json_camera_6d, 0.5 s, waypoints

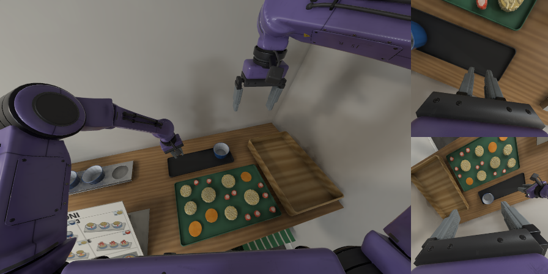R 144 -97 417, 0 65 76, -100 3 -3, 94. L -143 89 724, 15 59 80, -90 42 -13, 26. Base. Head -2 49. Camera 1530, 0 -65 -76
{"right": {"position": [0.144, -0.097, 0.417], "rotation": [0.041, 0.758, -0.651, -0.999, 0.031, -0.027], "gripper": 0.094}, "left": {"position": [-0.143, 0.089, 0.724], "rotation": [0.413, 0.693, -0.591, -0.898, 0.420, -0.134], "gripper": 0.026}, "base": [0.000, 0.000, 0.000], "head": [-0.039, 0.860]}

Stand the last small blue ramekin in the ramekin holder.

{"right": {"position": [0.144, -0.097, 0.417], "rotation": [0.041, 0.758, -0.651, -0.999, 0.030, -0.027], "gripper": 0.094}, "left": {"position": [0.045, 0.059, 0.768], "rotation": [0.258, 0.729, -0.634, -0.949, 0.314, -0.024], "gripper": 0.026}, "base": [0.000, 0.000, 0.000], "head": [-0.039, 0.860]}
